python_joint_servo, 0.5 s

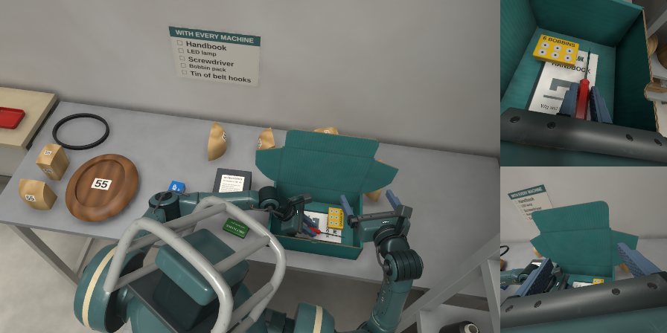R joints 25 30 24 137 -118 90 1, 445 -279 1144, 87 41 -27, 43 -90 1, 110. L joints 62 6 -78 78 -106 47 -18, 472 -177 855, 10 -71 -70, -99 -15 1, 21. Torso joints 369. Base. Camera -124 -139 1964, 56 17 -81, 30 -95 2
right.servo_j([0.438, 0.532, 0.417, 2.397, -2.063, 1.573, 0.010])
right.gripper.move(0.110)
left.servo_j([1.079, 0.113, -1.370, 1.367, -1.847, 0.822, -0.307])
left.gripper.move(0.021)
torso.move(0.369)
base.move(0.000, 0.000, 0.000)

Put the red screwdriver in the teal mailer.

left.servo_j([1.082, 0.105, -1.373, 1.352, -1.838, 0.831, -0.322])
left.gripper.move(0.031)
